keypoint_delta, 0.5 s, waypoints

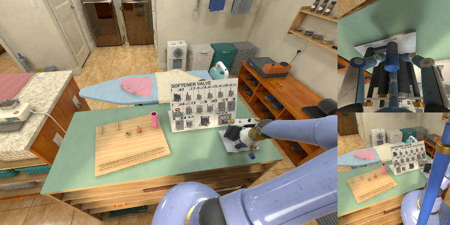R 389 671 435, 6 92 38, -77 -20 60, 43, tips 0 -29 146, 25 15 147, -26 15 147. Base. Camera 750, 0 72 69, 100 0 0

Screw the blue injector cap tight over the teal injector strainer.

R547497514422498531409499424t500500501i501500500m501499500 B500500500
